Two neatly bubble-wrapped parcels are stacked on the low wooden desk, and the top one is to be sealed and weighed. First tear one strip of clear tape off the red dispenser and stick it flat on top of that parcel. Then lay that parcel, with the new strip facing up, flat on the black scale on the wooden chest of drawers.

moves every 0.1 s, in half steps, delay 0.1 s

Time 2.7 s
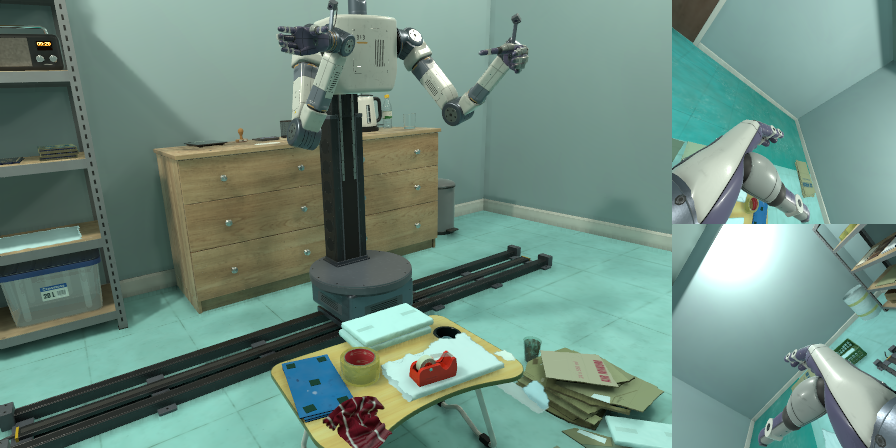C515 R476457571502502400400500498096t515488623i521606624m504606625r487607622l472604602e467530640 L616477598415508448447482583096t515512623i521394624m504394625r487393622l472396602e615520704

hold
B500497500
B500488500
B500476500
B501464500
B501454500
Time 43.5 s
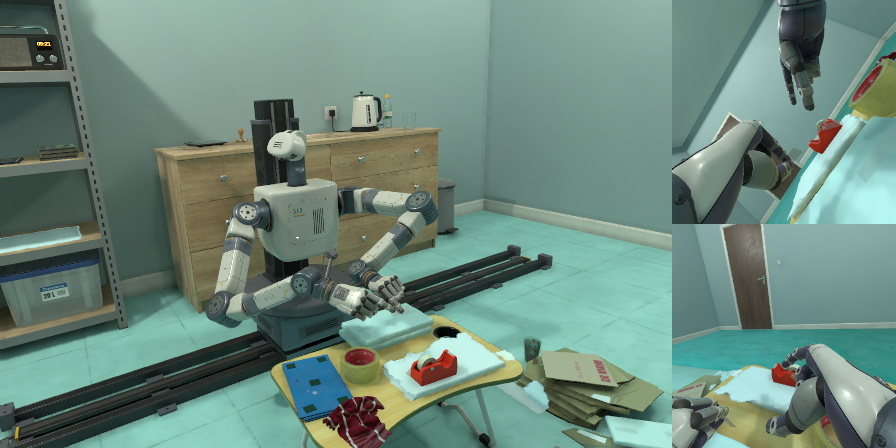C515 R519644532576563514544465417053t510501624i521593625m506545563r490543556l478542551e402657571 L534654553558558442496573568000t516455622i516445626m506455562r490457556l478458551e567598632

R509528555502498501500 L476522540501500498500
R506510528 L490508520
hold
R499502502 L499502502
hold
hold
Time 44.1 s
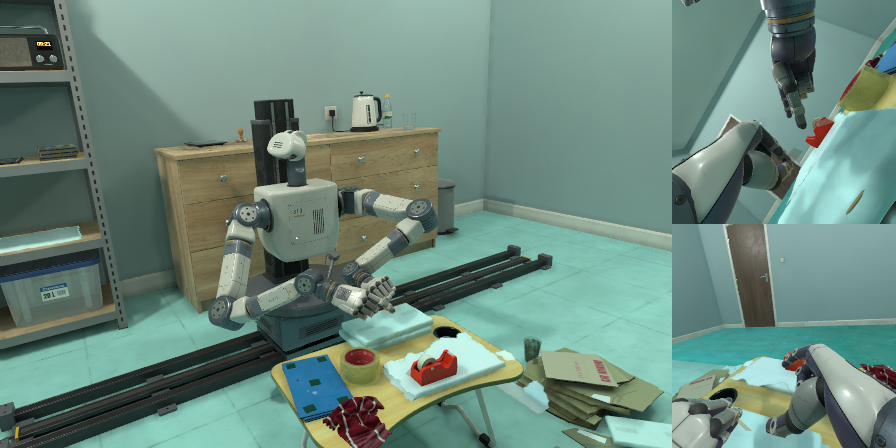C515 R520649542576563515545466417053t510501624i521593625m506545563r490543556l478542551e401664578 L530658560558557442497573568000t516455622i516445626m506455562r490457556l478458551e567605632

R511506504 L500514500501500496500e501518503
R520512510 L500526500503500493500e505538508
R527518514 L501530503505500493500e505542510
R525518514 L503522503e505532510
R525516514 L503516503e506524511
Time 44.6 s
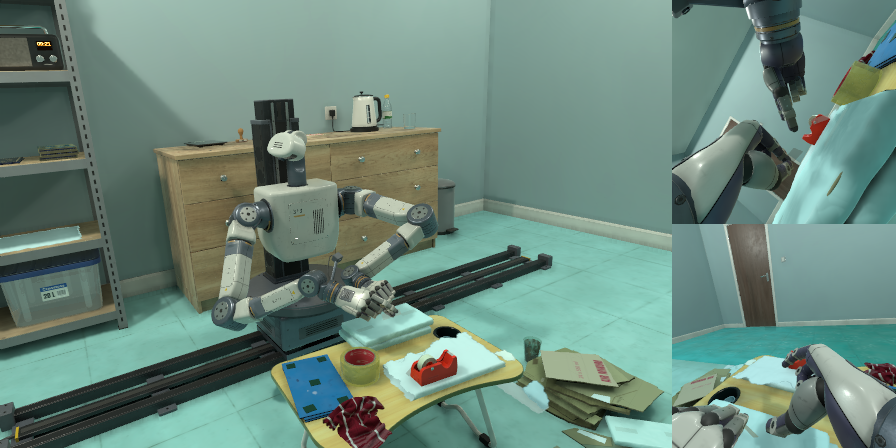C515 R524651544576563516545466417053t510501624i521593625m506545563r490543556l478542551e404665579 L530662560560556443499572570000t516455622i516445626m506455562r490457556l478458551e567611634

R525516514 L506514502e505522510
R525516514 L506512502e505514508
R524514511 L506512502e502510505
R514510508
hold
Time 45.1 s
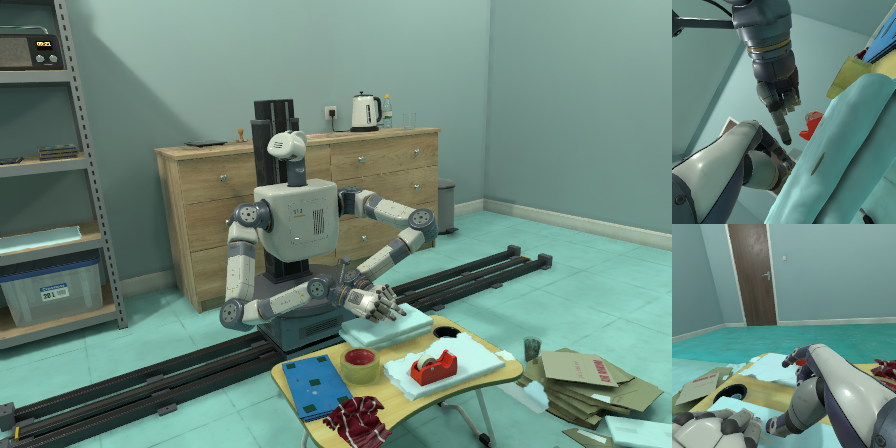C515 R530655547576563516545466417053t510501624i521593625m506545563r490543556l478542551e409668582 L531665561560556443499571570000t516455622i516445626m506455562r490457556l478458551e569615636

hold
hold
R502508501
R505514504
R506516507
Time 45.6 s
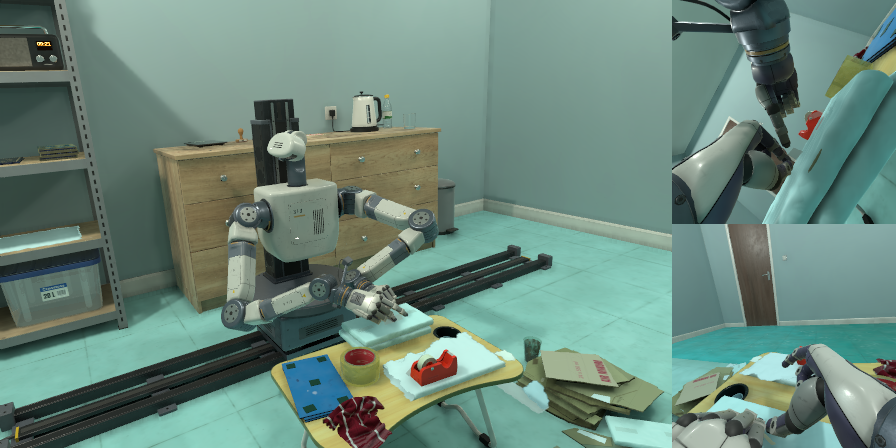C515 R530656547576563516545466417053t510501624i521593625m506545563r490543556l478542551e410668582 L531666561560556443499571570000t516455622i516445626m506455562r490457556l478458551e569616636

R503512508
R500512506
R500510506
R500510506t502498499
R499510508t503498499
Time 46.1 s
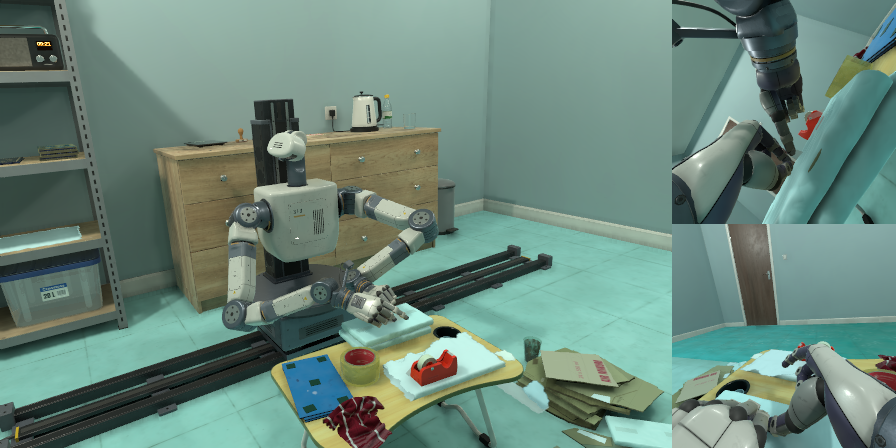C515 R531659549576563516545466417052t510503625i521593625m506545563r490543556l478542551e410670584 L531666561560556443499571570000t516455622i516445626m506455562r490457556l478458551e569616636

R499510508t503498499
R499510508t503496500 Lt500491497
Rt501492500
Rt500489499
Rt498486499
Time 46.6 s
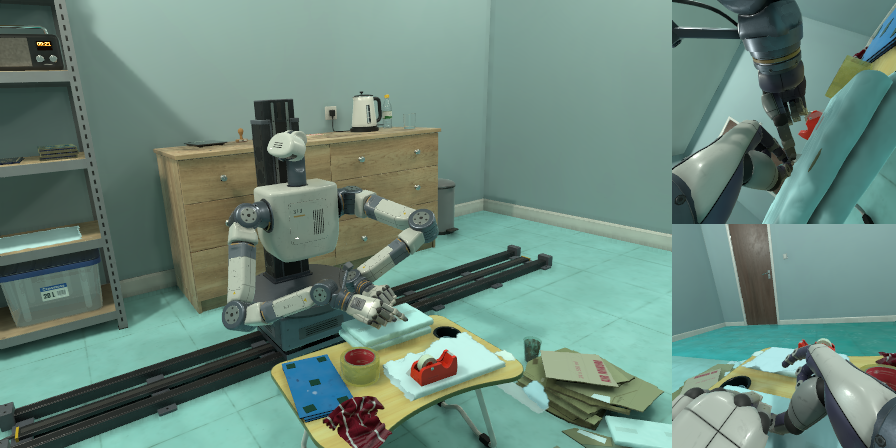C515 R531661550576563516545466417049t514505624i521593625m506545563r490543556l478542551e409671586 L531666561560556443499571570000t514457623i516446626m506455562r490457556l478458551e569616636

Rt497485498
Rt496487498 Lt503490496
Rt495489498 Lt501500500i500498500l501500500
Rt495493498
Rt496496498 Lt500499500
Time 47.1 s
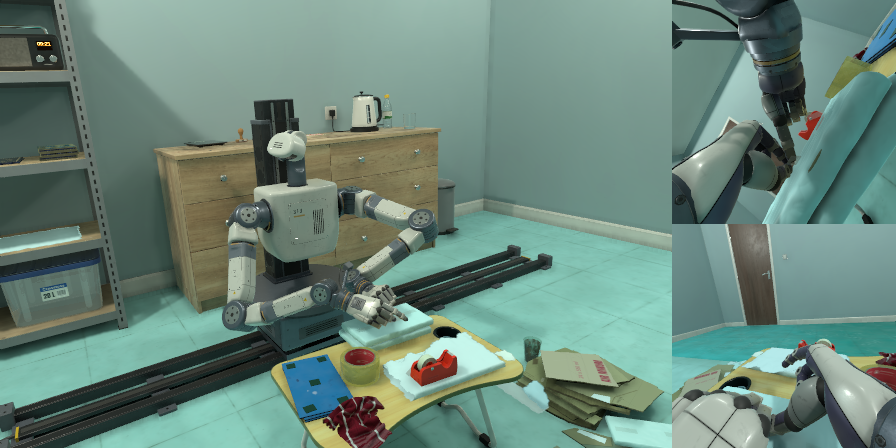C515 R531661550576563516545466417053t514502625i521593625m506545563r490543556l478542551e409671586 L531666561560556443499571570000t513458623i516446626m506455562r490457556l478458551e569616636

Rt496500498 Li499495501
Rt497502499 Li499494501
Rt498502499
Rt499499500 Li499494501
Rt499495500 Li499494501
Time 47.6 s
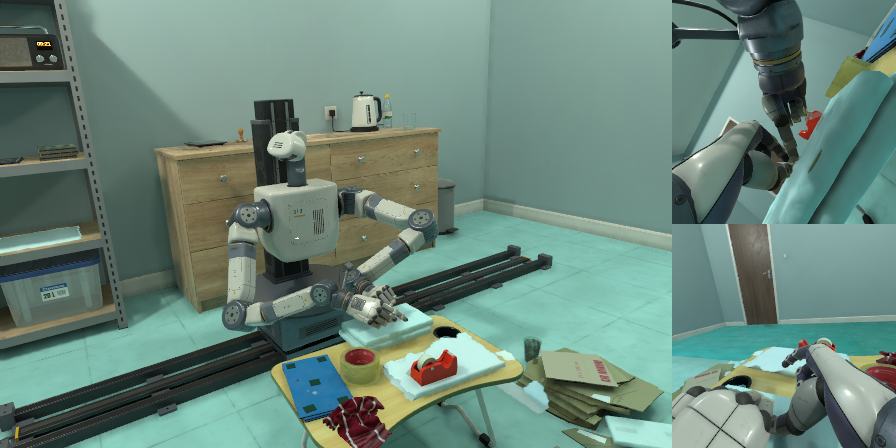C515 R531661550576563516545466417050t511505624i521593625m506545563r490543556l478542551e409671586 L531666561560556443499571570000t513457623i515439627m506455562r490457556l478458551e569616636

Rt499492500 Li499494501
Rt499489499 Li499495501
Rt499489499 Li499495500
Rt498491499
Rt497496499
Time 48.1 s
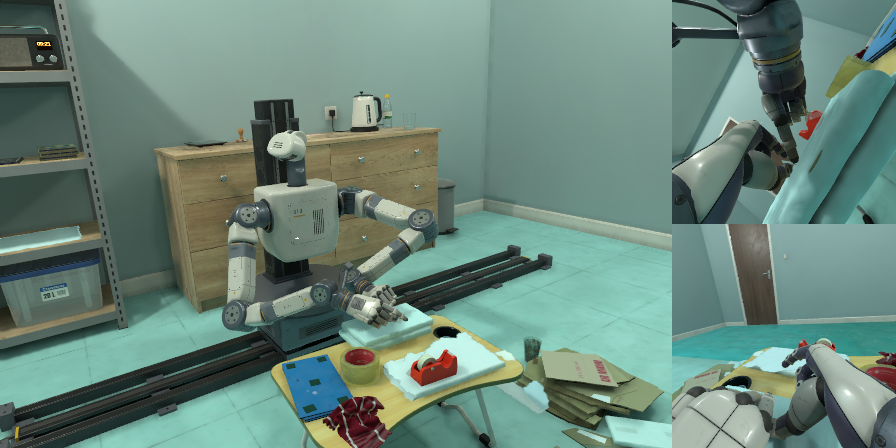C515 R531661550576563516545466417057t512497624i521593625m506545563r490543556l478542551e409671586 L531666561560556443499571570000t513457623i514431628m506455562r490457556l478458551e569616636

R500504500t497503500 Li499495500
Rt497505499 Li499494500
Rt498507499 Li499494500
Rt498507499 Li499494500
Rt500507500 Li499494500
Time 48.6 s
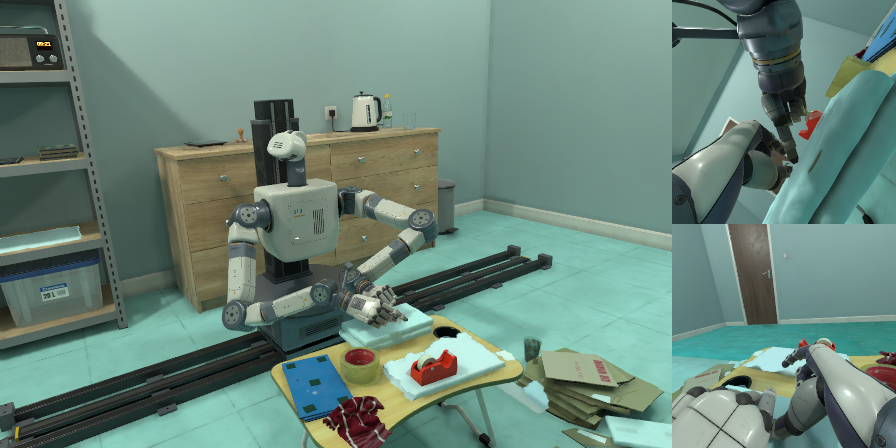C515 R531661550576563516545466417056t512498624i521593625m506545563r490543556l478542551e409671586 L531666561560556443499571570002t513457623i513425628m506455562r490457556l478458551e569616636

R500504500t501503500 Li499494500
R500504500t502499501 Li499495500
R500504500t500495501
Rt499493501 L505500504i500498500
Rt497492500 L511500511i500498500
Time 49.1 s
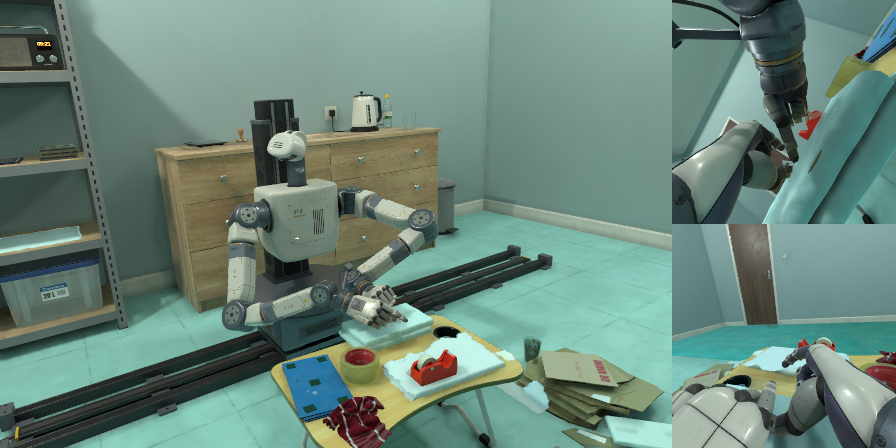C515 R531662550576563516545466417050t513504624i521593625m506545563r490543556l478542551e409671586 L531666561560556443499571570007t513457623i512415628m506455562r490457556l478458551e569616636

Rt496489498 L514500514i500498500
Rt495488497 L513500516i499498500e517508522
Rt494492498 L515498517i499498500e517510524
Rt494497499 L517496517i499498500e518510526
Rt494501499 L521488523e524502533
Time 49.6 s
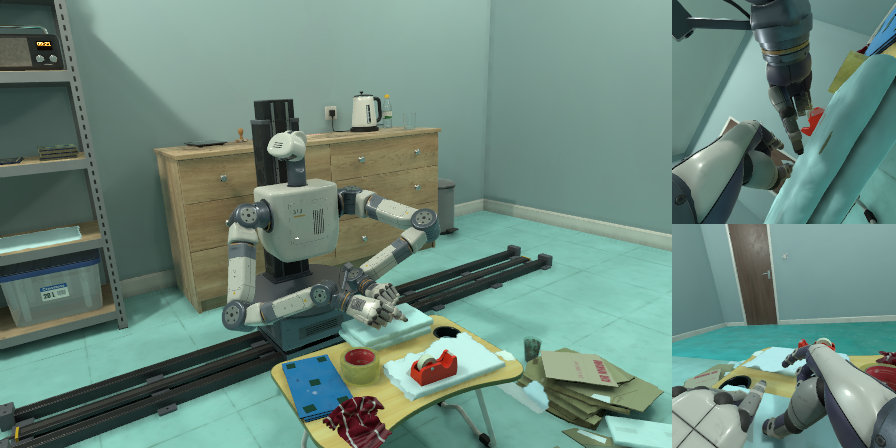C515 R531661550576563516545466417056t514498624i521593625m506545563r490543556l478542551e409671586 L534665564560556443499571570008t513457623i512413628m506455562r490457556l478458551e572616640

Rt493502499 L528480534i500498500e532488540
Rt493504499 L531476537e532478540
Rt493505499 L528478532
L518488520i500498500
L509496510i499498500
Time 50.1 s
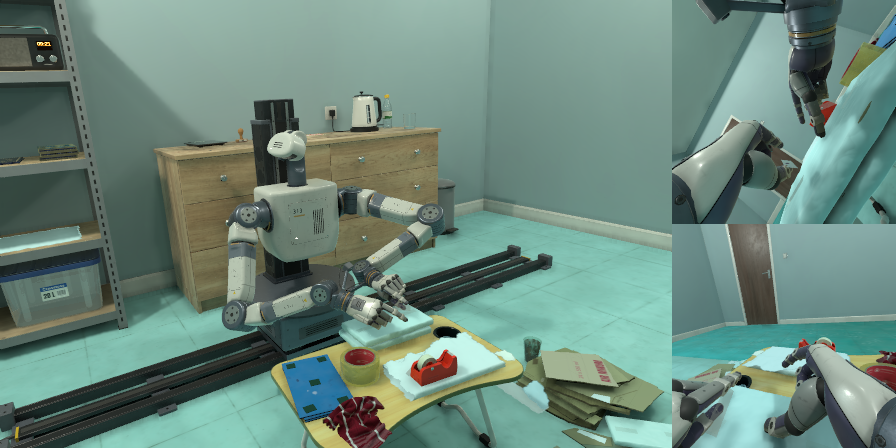C515 R531661551576563516545466417053t512502624i521593625m506545563r490543556l478542551e409671586 L540661572560556443499571570009t513457623i512410627m506455562r490457556l478458551e579614649

R501506498t495498500 Li499498500
Rt495495500 Li499498500
Rt495492499 Li500498500
Rt495490498 L501500498i500498500
Rt494490498
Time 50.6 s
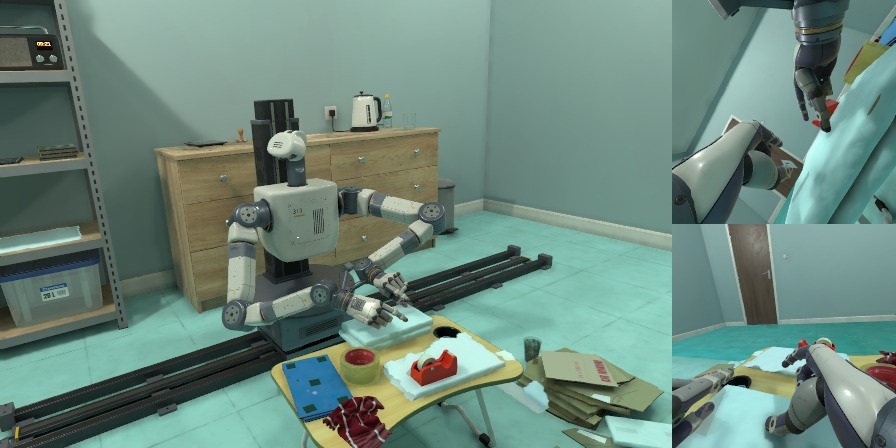C515 R531661550576563516545466417052t512502624i521593625m506545563r490543556l478542551e409671586 L541660573560556443499571570011t513457623i511407627m506455562r490457556l478458551e580613650

R501498503t494491498 L500488500i500498499
R499484502t494494499 L498470499500502504500i500499500
R500472496t495497499 L499468497502508516500i500501500
R498466489t499503500 L498480493503512525500i500504501e522470532
R497472480t502503500 L501494492505514532500i500501500
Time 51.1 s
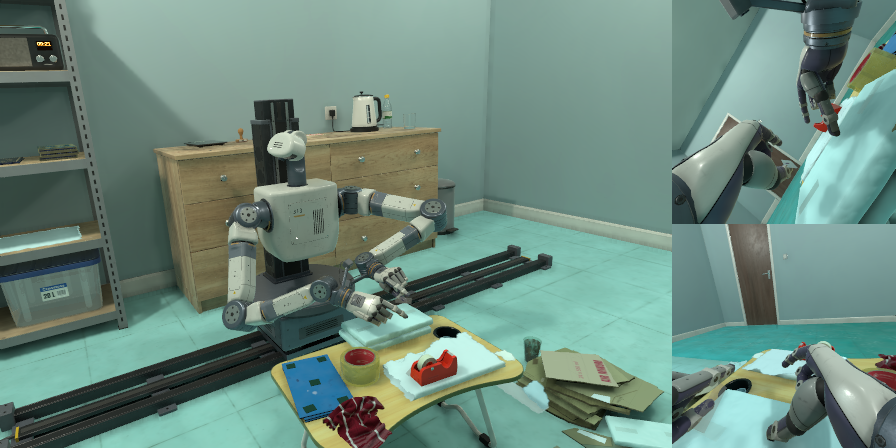C515 R531657550576563516545466417059t506496623i521593625m506545563r490543556l478542551e410670585 L541656573555561442497570571011t513457623i511406626m506455562r490457556l478458551e581611653

R496480471t503504501 L498500489504516534500i500501500
R495484468 L500498489506516534500i500499500
R494486470 L500500489506516534500i500502500
R495490479t501501500 L499498491504516534500i500501500
L500500489504518534500i500499500e513486539
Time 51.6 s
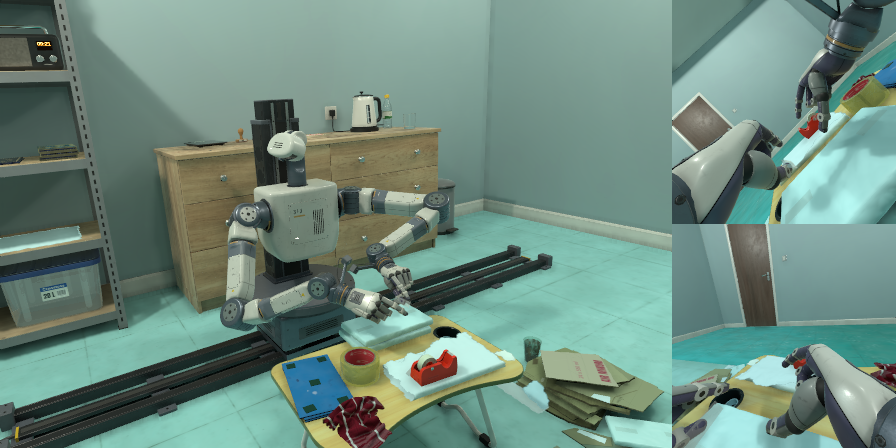C515 R530653543576563516545466417054t509500624i521593625m506545563r490543556l478542551e410666580 L540656570527575440487565575010t513457623i511409627m506455562r490457556l478458551e586606663

L500498489503518536500i500501500
L500498489503516536500i500501500
L500502489505516536500i500499500
L498504489506516534500i500501500
L498508489506516534500i500501500
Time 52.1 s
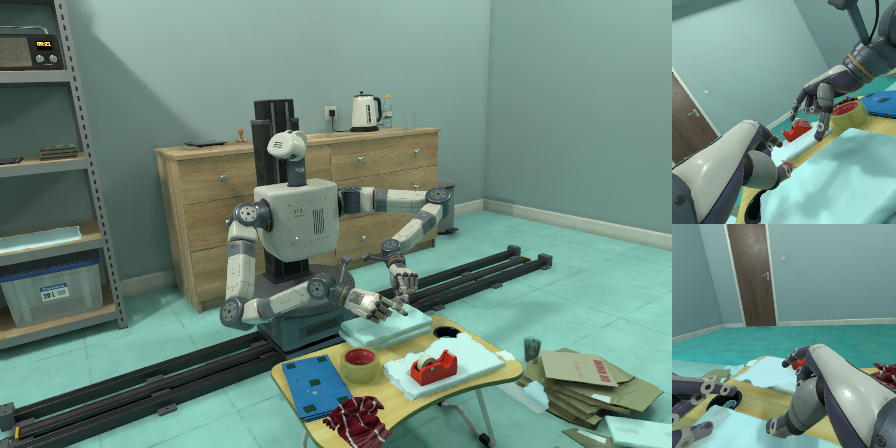C515 R529653542576563516545466417054t510501624i521593625m506545563r490543556l478542551e410665579 L538656567494581441479557580011t513457623i511407627m506455562r490457556l478458551e589604672

L497510486504516534500i500499500
L497512486504516534500i500500499
L495512485504516534500i500501500
L495514485506516534500i500500499
L495514485504516534500i500501500
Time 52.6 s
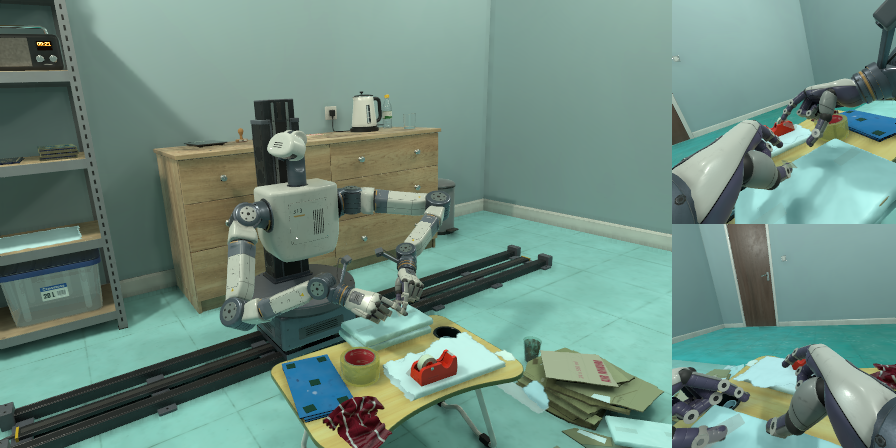C515 R529653542576563516545466417054t510501624i521593625m506545563r490543556l478542551e410665579 L536658564466578447476548584009t513457623i512410627m506455562r490457556l478458551e590608676

L495514485504516534500i500501500
L495514485503516536500i500502501
L495514485504516534500
L494514487505514532500i500499500
L496512488504512527500i500499500
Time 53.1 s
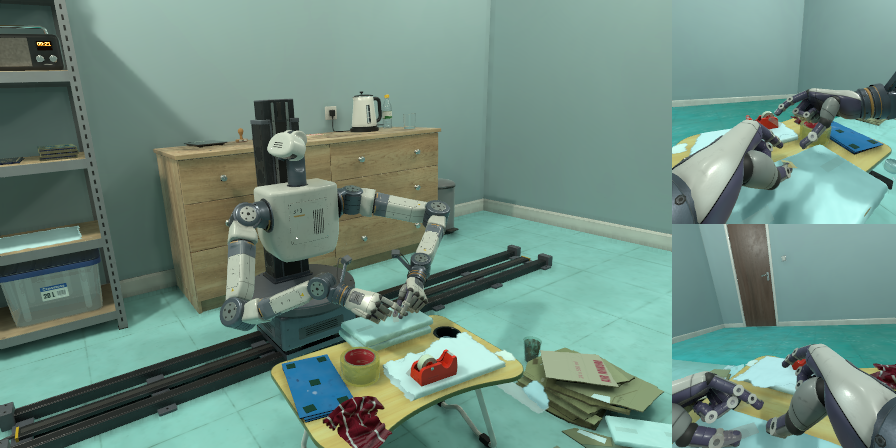C515 R530653543576563516545466417054t510501624i521593625m506545563r490543556l478542551e410665579 L534662561436564457476536590009t513457623i512411627m506455562r490457556l478458551e589617676

L498508493503508520500
L500504496500504511500
L498502499500502504500
Li500499500
L500500500
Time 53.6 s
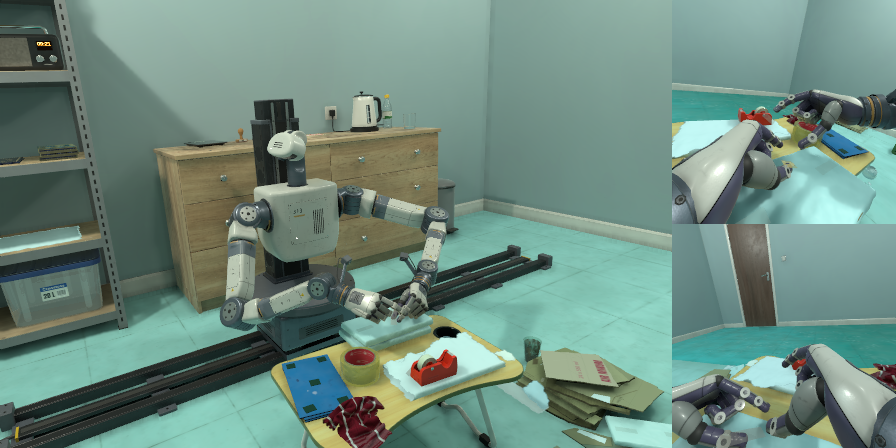C515 R530653543576563516545466417054t510501624i521593625m506545563r490543556l478542551e410665579 L533663559426556462476531592009t513457623i512409627m506455562r490457556l478458551e587623675

hold
R504502501 Li499498499
R516508508 L500504500
R526512516 L500508500i500498500
R527516519 L500512500i500503500
R522516515 L500510500
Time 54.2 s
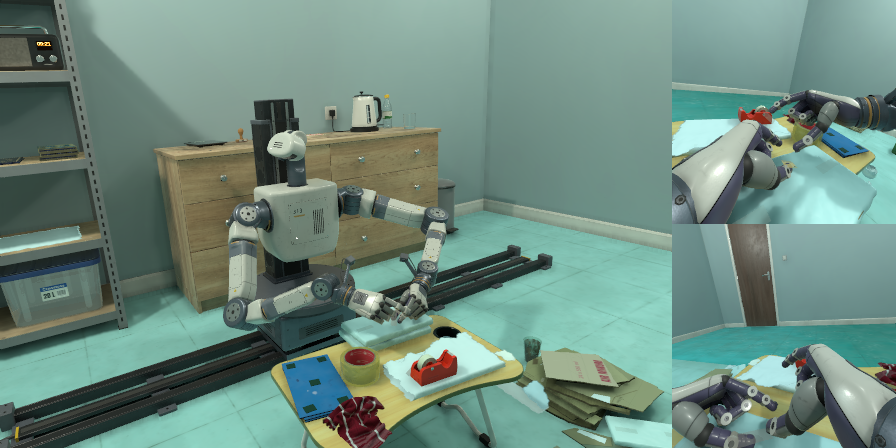C515 R532654544576563516545466417054t510501624i521593625m506545563r490543556l478542551e412666580 L533664559426556462476531592011t513457623i511406626m506455562r490457556l478458551e587623675

R514518509 Li500502500
R507516505 Li500500501
R502516501
R502514501 Li500501500
R500512500 Li500498500
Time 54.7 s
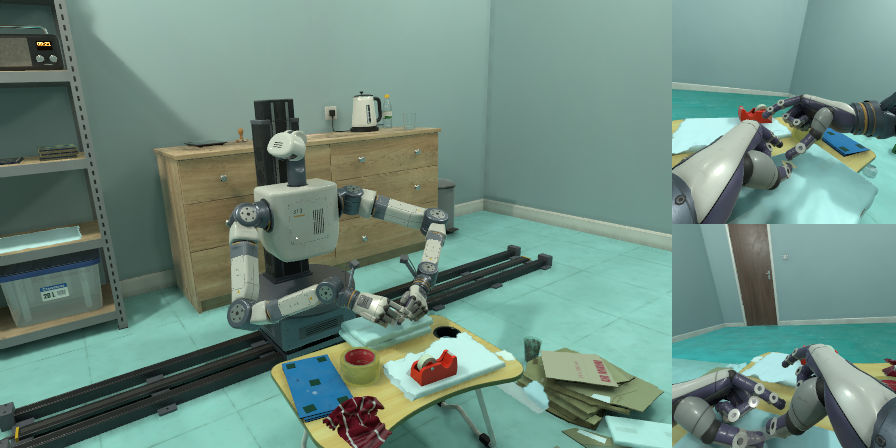C515 R535658546576563516545466417054t510501624i521593625m506545563r490543556l478542551e414668583 L533665559426556462476531592010t513457623i512409627m506455562r490457556l478458551e586624675

R500510500
Li500501500
Rt501500500 Li500499500
Rt501500500
Li500499500
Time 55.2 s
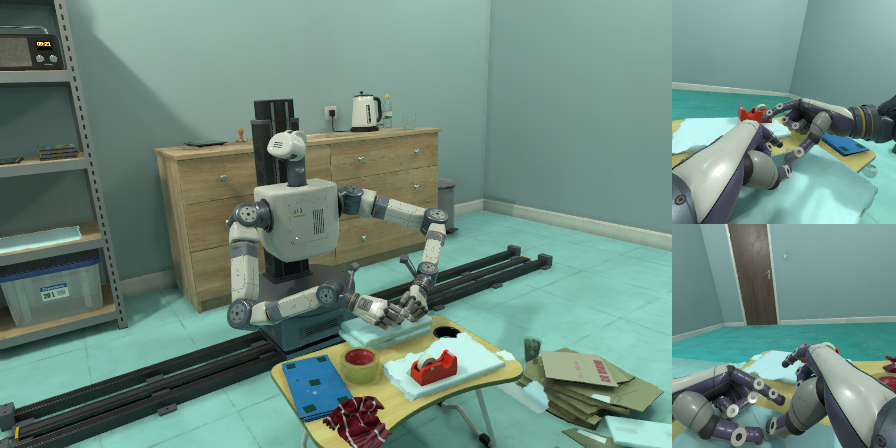C515 R535660546576563516545466417053t510501624i521593625m506545563r490543556l478542551e414669583 L533665559426556462476531592010t513457623i511408627m506455562r490457556l478458551e586624675

Li500498500
Rt499500500
R500502500
R500504500
R500508500
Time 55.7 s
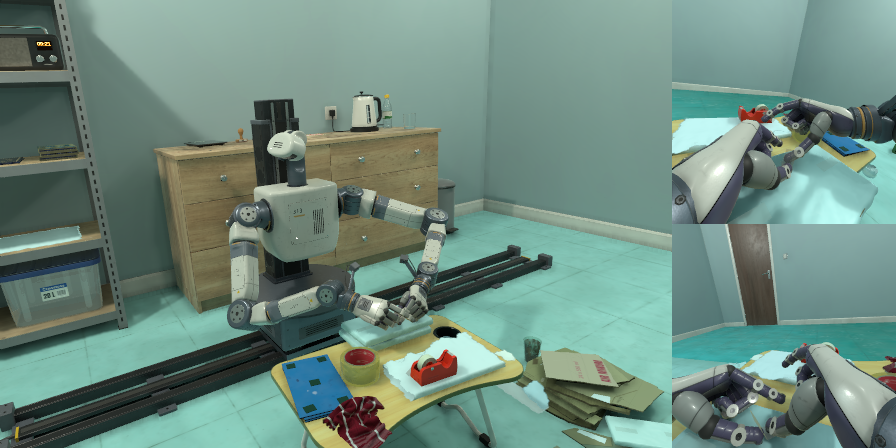C515 R535660546576563516545466417053t511501624i521593625m506545563r490543556l478542551e414669583 L533665559426556462476531592011t513457623i512407627m506455562r490457556l478458551e586624675

R502510501t500499500
R502512501t500498500 Lt501500500
R502514501t500496499
Rt499495499
R502512501t497494499
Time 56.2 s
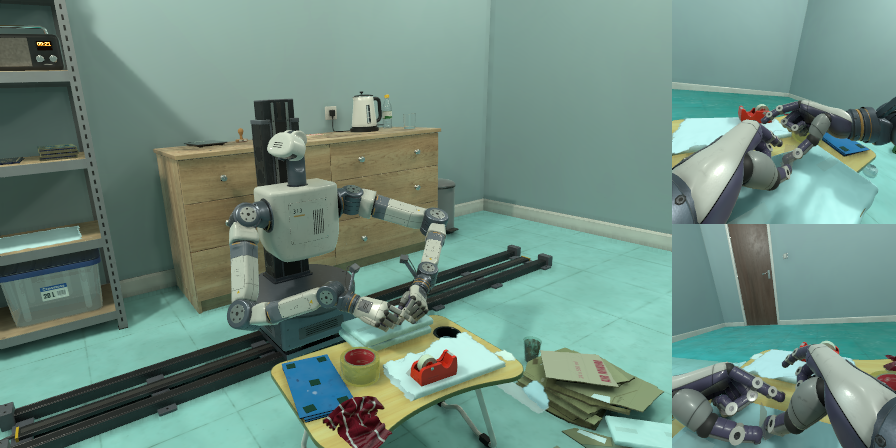C515 R536661546576563516545466417052t514502625i521593625m506545563r490543556l478542551e414669584 L533665559426556462476531592012t512458623i512407627m506455562r490457556l478458551e586624675

Rt496493499
Rt495492499
Rt495493499
Rt494494499
Rt493496499
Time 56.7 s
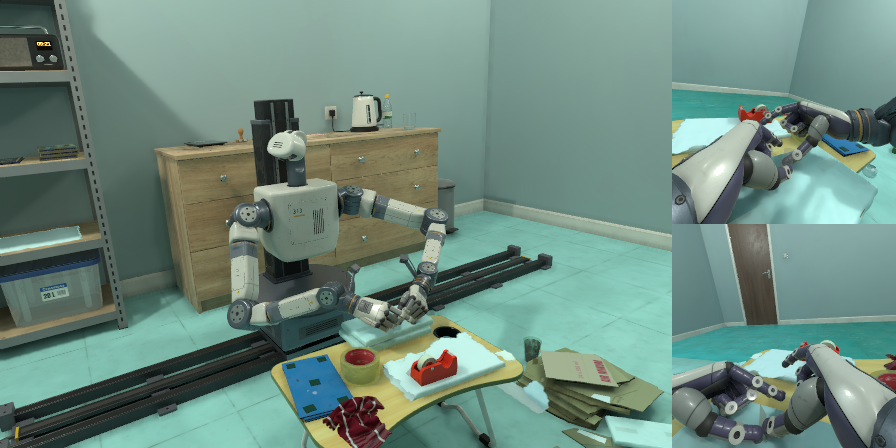C515 R536661546576563516545466417055t514499625i521593625m506545563r490543556l478542551e414669584 L533665559426556462476531592012t513458623i512407627m506455562r490457556l478458551e586624675

Rt493498499
Rt493500499
Rt493503499 L502502501
Rt493504499 L507500509
Rt493505499 L512500520
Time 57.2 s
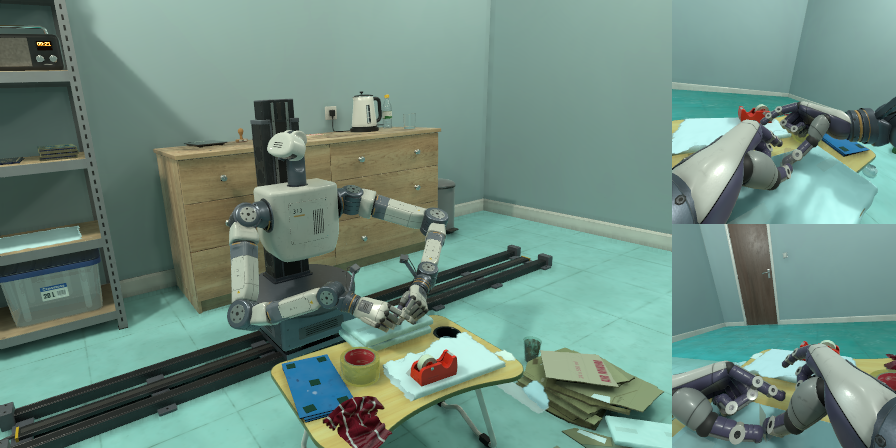C515 R536661546576563516545467417054t514501624i521593625m506545563r490543556l478542551e414669584 L533665560426556462476531592012t514458623i512407627m506455562r490457556l478458551e586624675

Rt492503499 L518498526
Rt492500499 L520492525
Rt491494499 L530484529
Rt493491499 L535478531
Rt493488498 L537478527
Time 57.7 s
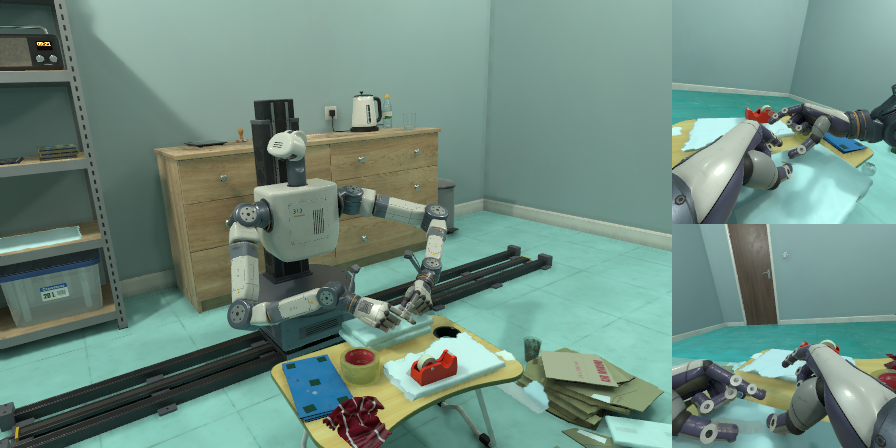C515 R536661546576563516545466417049t511506624i521593625m506545563r490543556l478542551e414669584 L538663566426556462476531592011t513458623i512407627m506455562r490457556l478458551e588622681

Rt492487498 L532480523e506486528
Rt492486497 L518488513
Rt492490497
Rt492494498
Rt492499498
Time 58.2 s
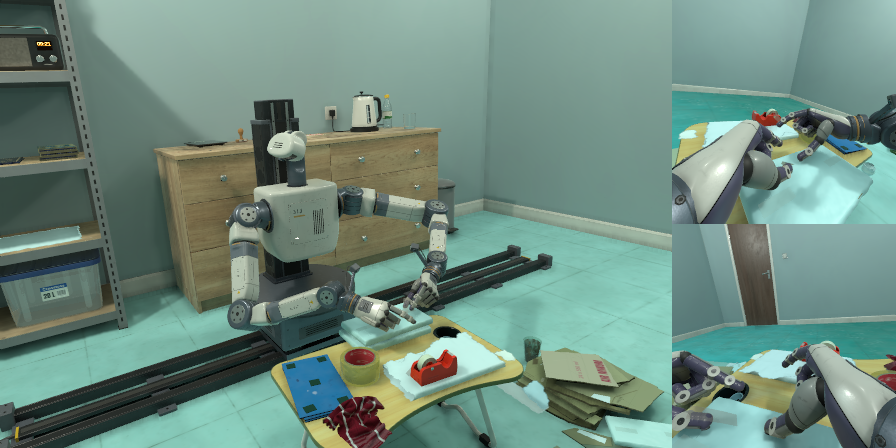C515 R536661546576562516545466417055t511499624i521593625m506545563r490543556l478542551e414669584 L543659570426556462476531592011t513458623i512407627m506455562r490457556l478458551e590619687

Rt492500499
Rt492501499
R501510498t493502499 L499502497
R499500497 L494504493497502497500
R497490497t493502499 L490504488493504495500
R496480494t494502499 L487504484491504495500
R497472497t498500500 L485504483492504493500
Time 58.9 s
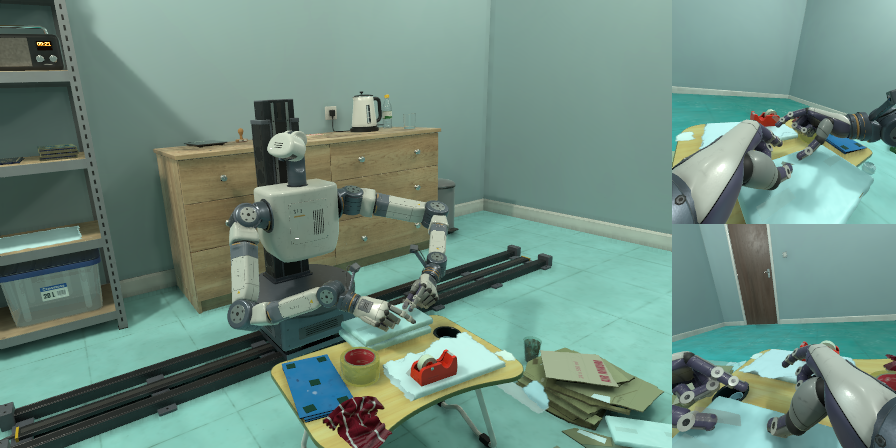C515 R536661546576563516545467417052t509502624i521593625m506545563r490543556l478542551e414669583 L543660569426556462477532592011t513458623i512407627m506455562r490457556l478458551e589620686

R497472497t503497500 L485506483490504492500
R499478497t505497501 L487506484490504492500
R499488497t505499501 L487506484491504495500
L485504483491502495500
Rt501501500 L485506483491502495500
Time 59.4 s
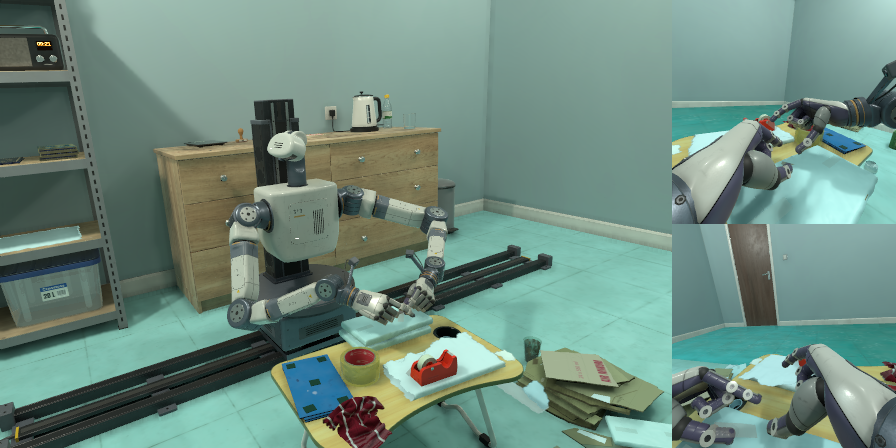C515 R535655545576563516545466417054t509500624i521593625m506545563r490543556l478542551e415667581 L539661565429558460484541590011t513458623i512407627m506455562r490457556l478458551e588625682

L485508483492504493500
L488508487
L488510491497502497500
L491514495
L491514495
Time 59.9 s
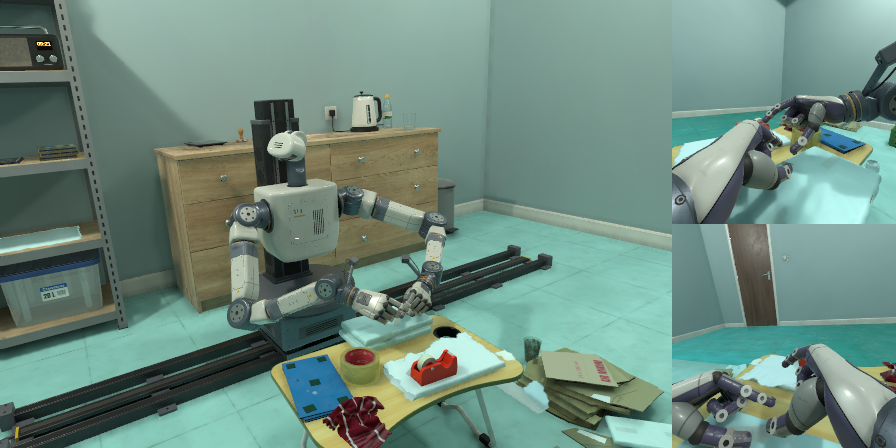C515 R535655545576563516545466417053t510501624i521593625m506545563r490543556l478542551e415667581 L535663561430559459488547588011t513458623i512407627m506455562r490457556l478458551e586629679

hold
hold
hold
R494498504493496502500
R488498508486494503500
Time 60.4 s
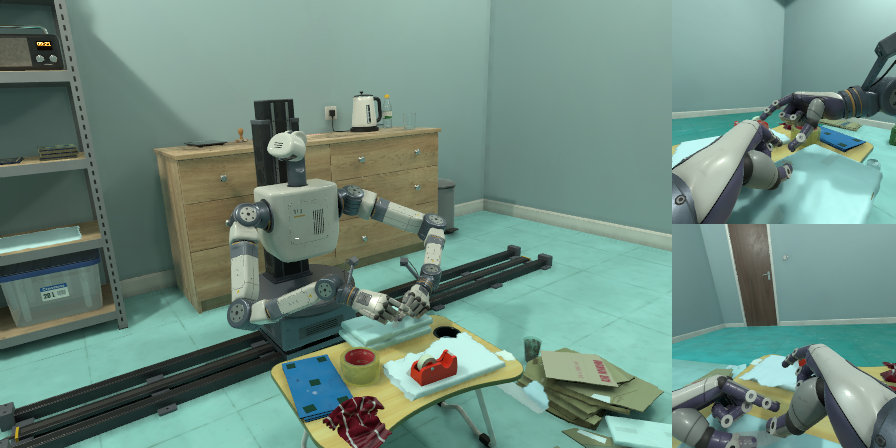C515 R535655545576563516545466417053t510501624i521593625m506545563r490543556l478542551e415667581 L534665560430559459488547587011t513458623i512407627m506455562r490457556l478458551e585631678

R483498511480490507500
R480500512476488508500
R478496513473486509500e462478477
R477498515473486509500e464478477
R477496515473488509500e465478480
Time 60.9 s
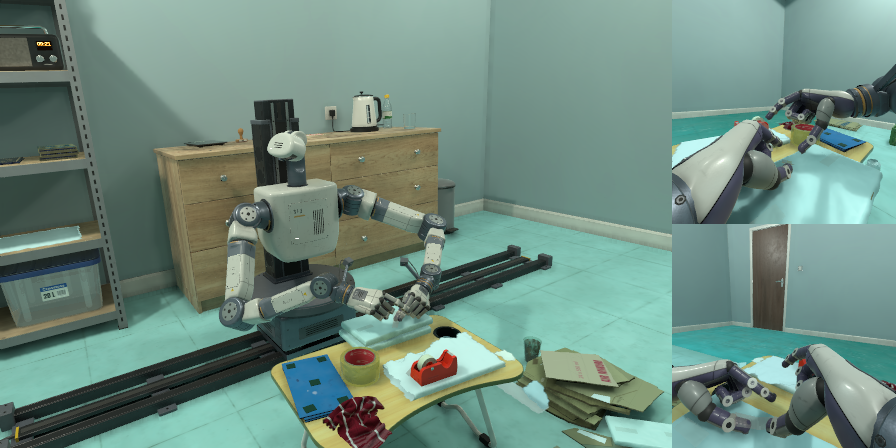C515 R531655547572568511552456427053t510501624i521593625m506545563r490543556l478542551e408665578 L534665560430559459488547587011t513458623i512407627m506455562r490457556l478458551e585631678

R477500515475488510500e468480483
R477496515475486510500
R479498516474486507500
R479498516474486507500
R477500515473488509500
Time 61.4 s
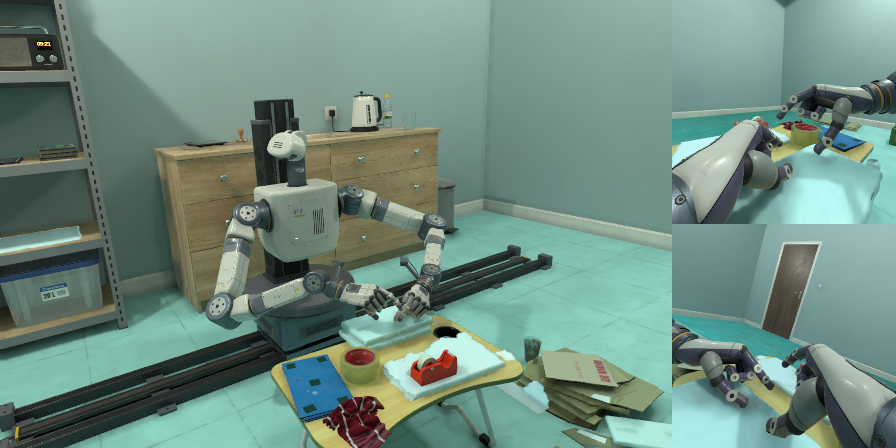C515 R525654551565576501564445447053t510501624i521593625m506545563r490543556l478542551e400659573 L534665560430559459488547587011t513458623i512407627m506455562r490457556l478458551e585631678

R477498515473488509500
R477498515473486509500
R478498513475486510500
R480498514476488508500
R482500513480490507500
